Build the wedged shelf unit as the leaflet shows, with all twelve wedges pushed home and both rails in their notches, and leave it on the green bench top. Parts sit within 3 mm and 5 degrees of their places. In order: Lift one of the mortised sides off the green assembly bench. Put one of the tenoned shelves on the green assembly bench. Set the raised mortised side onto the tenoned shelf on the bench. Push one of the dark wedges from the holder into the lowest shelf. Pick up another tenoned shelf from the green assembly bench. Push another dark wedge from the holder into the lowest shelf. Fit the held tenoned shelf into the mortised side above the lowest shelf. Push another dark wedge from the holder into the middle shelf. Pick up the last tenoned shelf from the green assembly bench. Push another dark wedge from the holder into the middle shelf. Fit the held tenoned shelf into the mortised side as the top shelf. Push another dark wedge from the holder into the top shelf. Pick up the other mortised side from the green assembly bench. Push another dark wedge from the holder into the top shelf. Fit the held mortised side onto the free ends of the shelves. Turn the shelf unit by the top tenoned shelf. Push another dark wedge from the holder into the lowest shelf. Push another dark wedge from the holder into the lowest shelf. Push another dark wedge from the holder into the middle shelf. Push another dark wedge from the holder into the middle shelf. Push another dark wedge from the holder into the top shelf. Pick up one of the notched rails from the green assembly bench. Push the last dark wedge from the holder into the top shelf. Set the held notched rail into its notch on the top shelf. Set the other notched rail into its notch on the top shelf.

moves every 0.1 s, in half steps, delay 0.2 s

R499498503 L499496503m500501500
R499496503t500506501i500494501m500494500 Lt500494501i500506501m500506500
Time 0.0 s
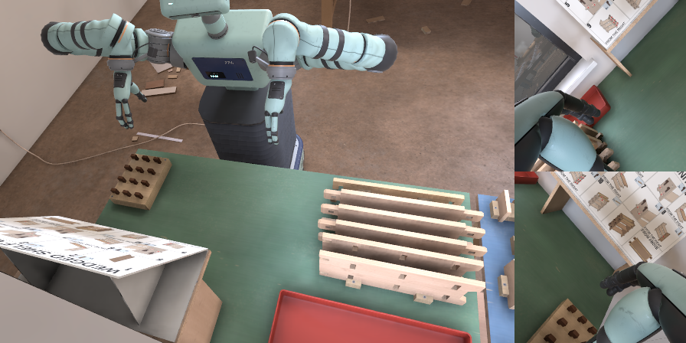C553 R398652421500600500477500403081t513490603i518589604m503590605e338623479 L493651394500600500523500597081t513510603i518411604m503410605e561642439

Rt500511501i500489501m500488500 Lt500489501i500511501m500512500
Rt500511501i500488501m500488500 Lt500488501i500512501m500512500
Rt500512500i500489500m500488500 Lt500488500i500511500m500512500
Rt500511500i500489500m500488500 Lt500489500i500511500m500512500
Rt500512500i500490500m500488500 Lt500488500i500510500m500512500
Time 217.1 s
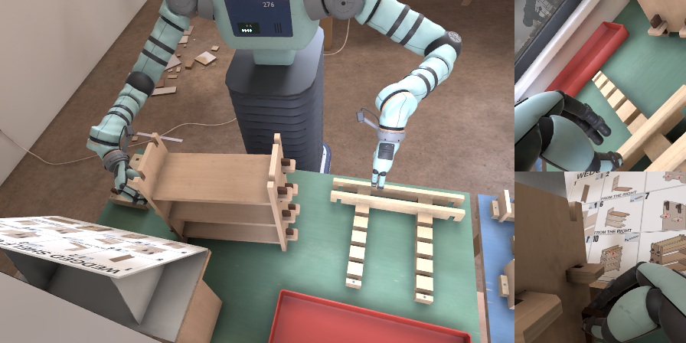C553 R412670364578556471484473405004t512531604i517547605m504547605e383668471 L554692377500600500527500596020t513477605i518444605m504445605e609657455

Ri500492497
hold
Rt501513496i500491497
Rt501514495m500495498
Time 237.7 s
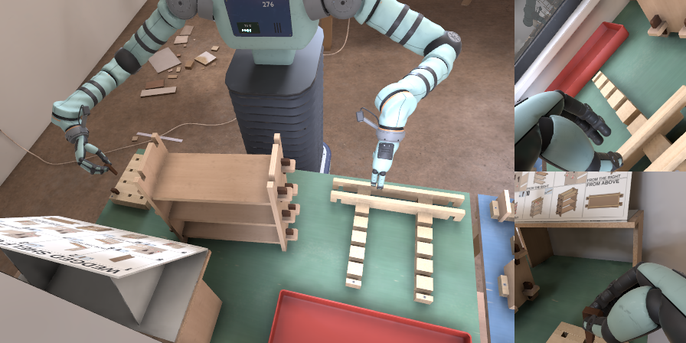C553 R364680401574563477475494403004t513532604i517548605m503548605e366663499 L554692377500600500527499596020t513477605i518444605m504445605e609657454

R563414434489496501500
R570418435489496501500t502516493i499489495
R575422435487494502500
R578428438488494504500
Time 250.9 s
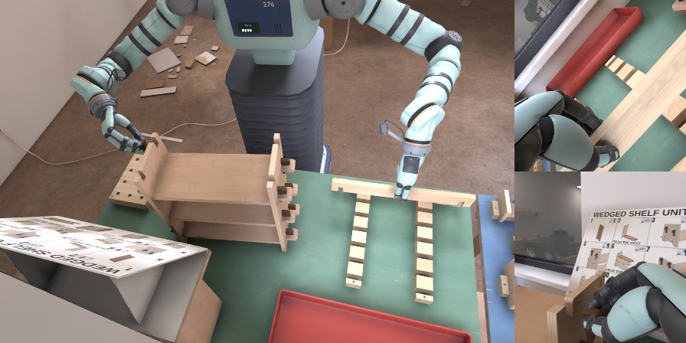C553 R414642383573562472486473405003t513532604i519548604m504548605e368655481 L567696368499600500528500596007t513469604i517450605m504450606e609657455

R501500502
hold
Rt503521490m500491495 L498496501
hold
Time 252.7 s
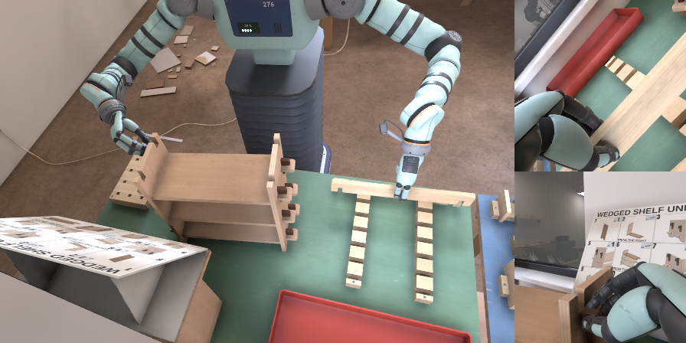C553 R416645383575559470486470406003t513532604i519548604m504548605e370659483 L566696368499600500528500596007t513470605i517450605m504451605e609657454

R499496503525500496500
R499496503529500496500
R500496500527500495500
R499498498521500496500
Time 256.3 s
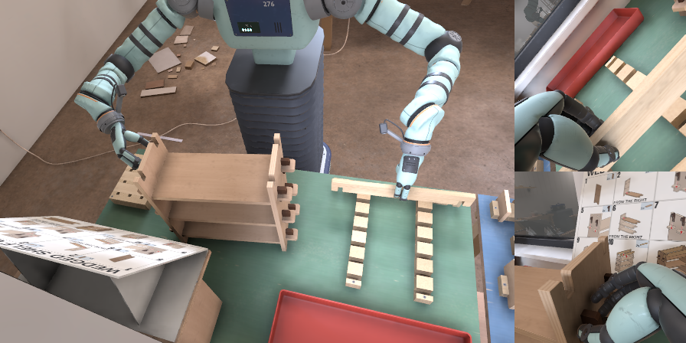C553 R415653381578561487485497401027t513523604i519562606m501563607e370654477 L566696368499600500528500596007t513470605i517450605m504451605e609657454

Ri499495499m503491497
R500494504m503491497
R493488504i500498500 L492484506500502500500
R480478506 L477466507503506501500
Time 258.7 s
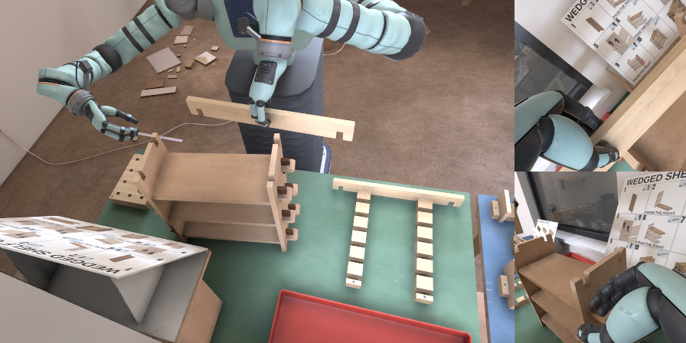C553 R407640396577562516520500402020t513523604i518555605m503556605e365644478 L484616369498600504535497594007t513470605i517450605m504451605e556608408

L396504454491488500500
L401522451491486500500
L421542459493486499500
L450558472493486499500
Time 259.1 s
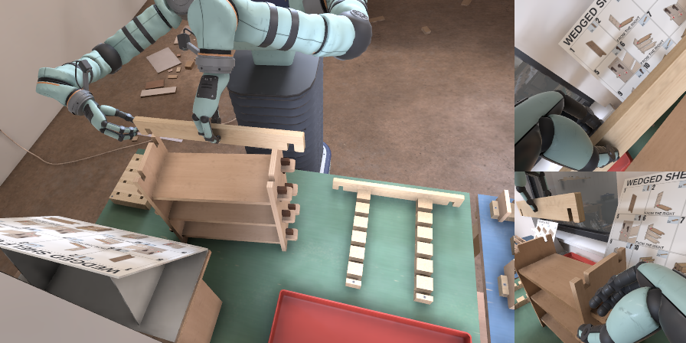C553 R406639396577562515520500402020t513523604i518555605m503556605e365644478 L461616358499600500526500597007t513470605i517450605m504451605e529604409

L477556485494490501500
L496544493
L504530500
L505514502
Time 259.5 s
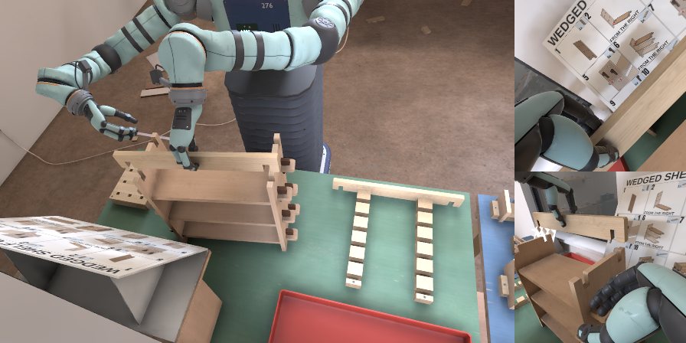C553 R406639396577562515520500402020t513523604i518555605m503556605e365644478 L453628354500600497519503598007t513470605i517450605m504451605e521609410

L504504503
hold
hold
hold
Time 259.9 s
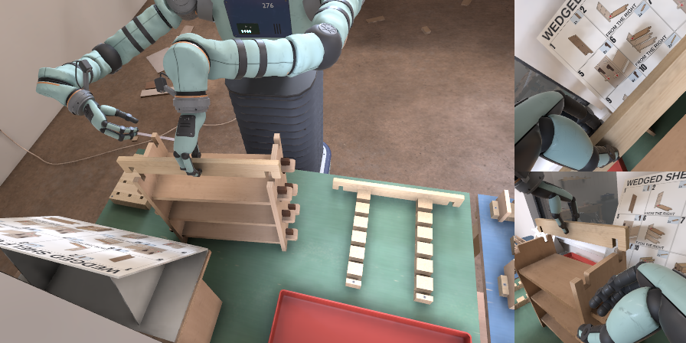C553 R406639396577562515520500402020t513523604i518555605m503556605e365644478 L453630353500600497519503598007t513470605i517450605m504451605e522611410

L505498502
hold
hold
R505496502 L506496504
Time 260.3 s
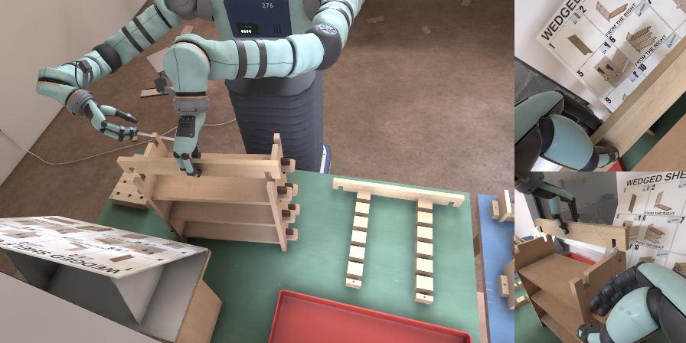C553 R406639396577562515520500402020t513523604i518555605m503556605e365644478 L453630353500600497519503598007t513470605i517450605m504451605e522611410

L508498503
R505496502
hold
hold
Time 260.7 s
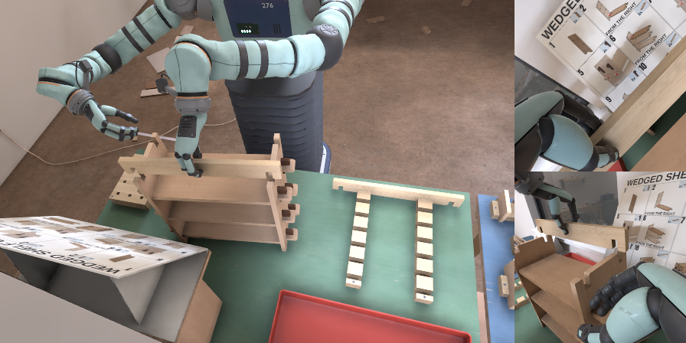C553 R407639396577562515520500402020t513523604i518555605m503556605e365644478 L454630353500600497519503598007t513470605i517450605m504451605e523611410

hold
L504496503503498501500
L504498503504496503500
L504502503
L504504503
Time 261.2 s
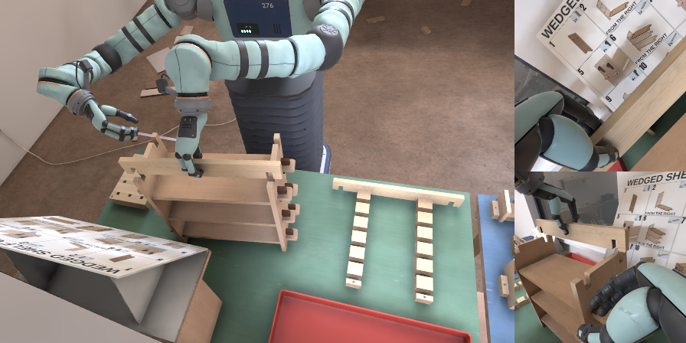C553 R407639396577562515520500402020t513523604i518555605m503556605e365644478 L454630353499600498518502598007t513470605i517450605m504451605e522611410

L504504503
L504506503
L504510503
L504514503
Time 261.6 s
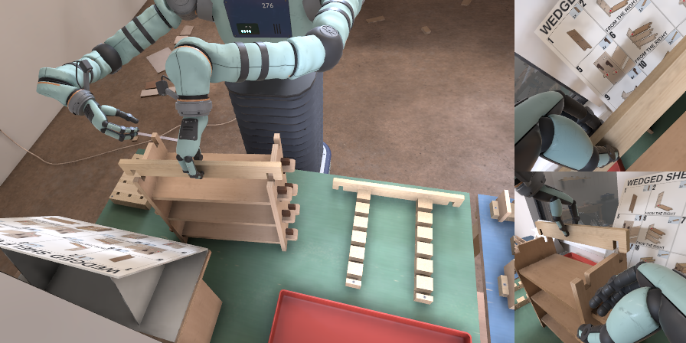C553 R407639396577562515520500402020t513523604i518555605m503556605e365644478 L454632353499600498517502598007t513470605i517450605m504451605e523612409

L504516503
L504514503
L504510503
L504506503
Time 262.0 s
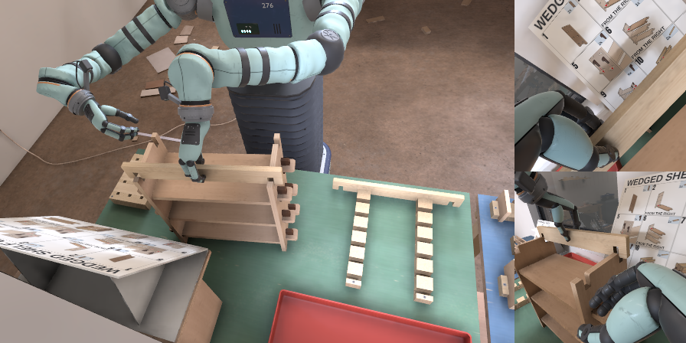C553 R407639396577562515520500402020t513523604i518555605m503556605e365644478 L454636353499600498517502598007t513470605i517450605m504451605e523615409

L504506503
L504506503t502483493i500511495m500507496
L504502503
L504500503
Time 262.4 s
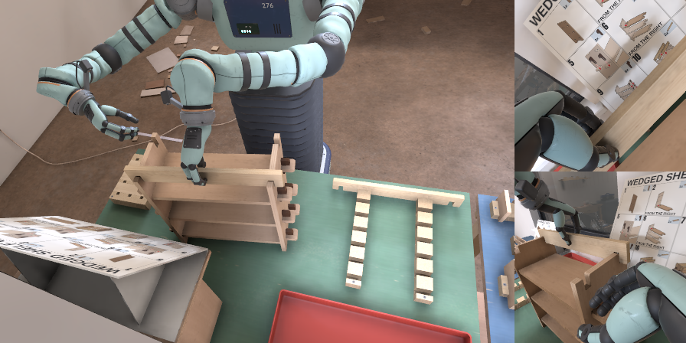C553 R407639396577562515520500402020t513523604i518555605m503556605e365644478 L454638353499600498517502598007t513470605i517450605m504451605e524616409

hold
hold
hold
hold
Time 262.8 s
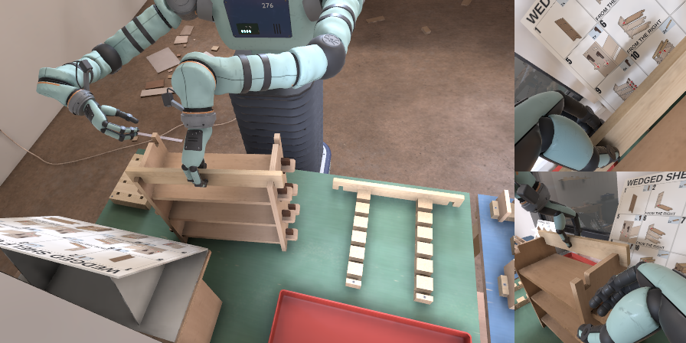C553 R407639396577562515520500402020t513523604i518555605m503556605e365644478 L454639353499600498517502598007t513470604i518451604m504451605e524616409

hold
L502494504
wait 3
L504506503504500500500
L504516503506500499500
L504518503504500500500
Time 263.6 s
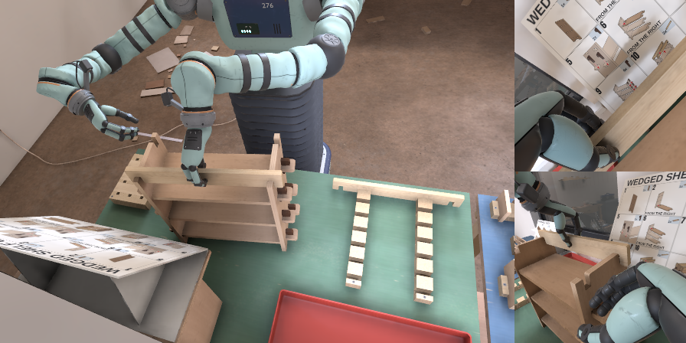C553 R407639396577562515520500402020t513523604i518555605m503556605e365644478 L454639353499600499517501598007t513470604i518451604m504451605e523616409

L504516503
L504510503
L504504503
hold
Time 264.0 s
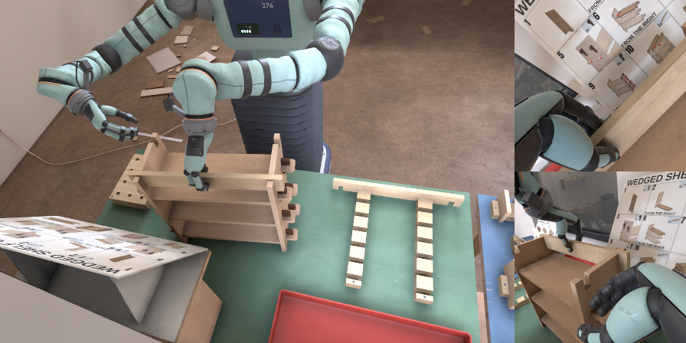C553 R407639396577562515520500402020t513523604i518555605m503556605e365644478 L454644353499600502517498598007t513470604i518451604m504451605e523618409

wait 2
Lt500491497i500505498m500503499
Lt500499500i500500501m500500501
Lt500501500i500499500m500499500
Lt500501500i500499500m500498500
Lt500502499i500498499m500498499
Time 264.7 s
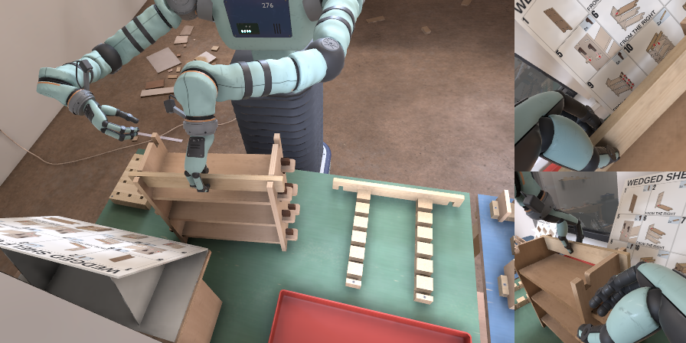C553 R407639396577562515520500402020t513523604i518555605m503556605e365644478 L454644353499600502517498598009t513471605i518449605m503450606e523618409

Lt500502500i500497500m500497500
Lt500506500i500494500m500496500
Li500496500m500496500
Li500498500
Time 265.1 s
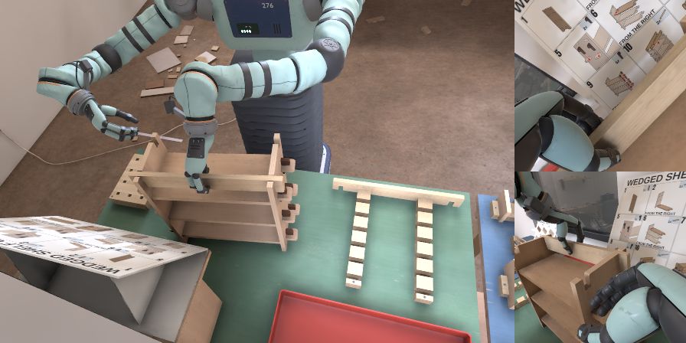C553 R407639396577562515520500402020t513523604i518555605m503556605e365644478 L454644353499600502517498598014t513473604i518447605m503447605e524619409

Lt500501500i500500501
Li500500501
hold
hold
hold
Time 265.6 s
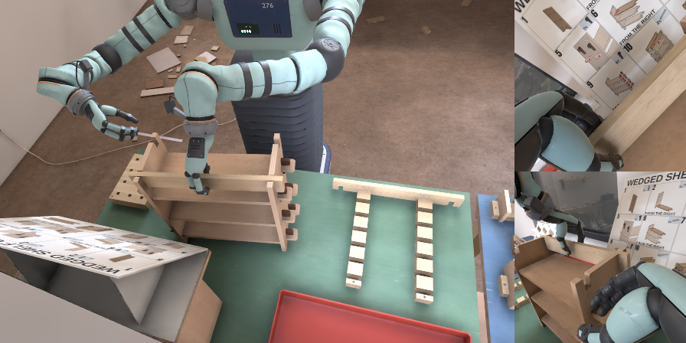C553 R407639396577562515520500402020t513523604i518555605m503556605e365644478 L454644353499600502517498598022t513478604i518444606m503444605e524619409

L504484503
L504458503
L516440505t500499500i500501500m500501500
L540434509503502501500
L573444515505504504500
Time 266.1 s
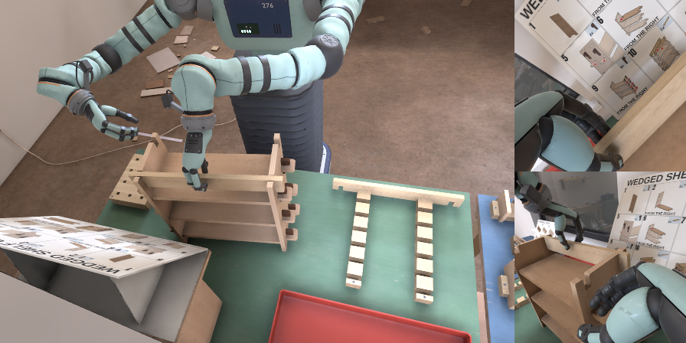C553 R407639396577562516520500402020t513523604i518555605m503556605e365644478 L455637353499600502517498598021t513478605i518444606m503444605e523615409

L607462520505504504500
L627480525505506506500
L633494527505506506500
L632506529505506504500
